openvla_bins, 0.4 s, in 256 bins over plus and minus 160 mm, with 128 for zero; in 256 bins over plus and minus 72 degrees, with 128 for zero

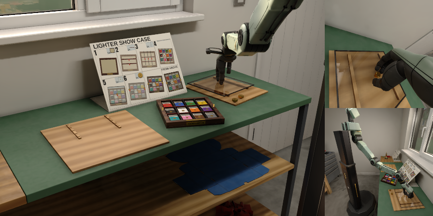R 289 -140 1794, 0 92 40, 7 -40 91, 27, tips 20 33 148, 30 80 150, 8 80 150, -13 48 80. Base. Camera 629, 1 -92 -40

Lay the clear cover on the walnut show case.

128 129 129 128 128 128 26 128 135 128 128 122 128 128 121 128 128 128 128 128 128 128
